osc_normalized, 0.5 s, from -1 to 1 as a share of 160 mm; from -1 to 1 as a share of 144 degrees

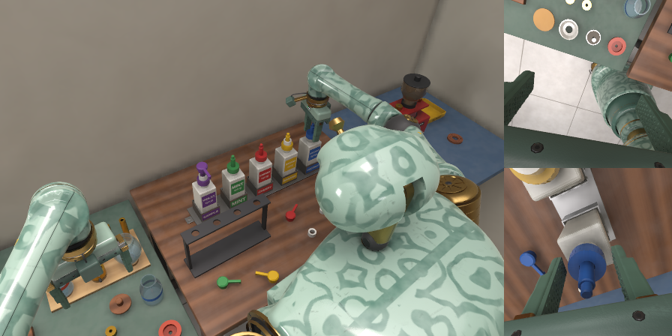R 593 -434 162, 0 1 -100, 96 -28 0, 50. L 388 339 329, 0 0 -100, -1 -100 0, 110. Base. Camera -65 345 993, 55 -44 -71, -61 -79 2

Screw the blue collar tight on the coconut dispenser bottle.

[-0.002, -0.001, 0.003, 0.000, 0.000, 0.135, 0.09, 0.000, 0.000, 0.000, 0.000, 0.000, 0.000, -1.00, 0.000, 0.000, 0.000]
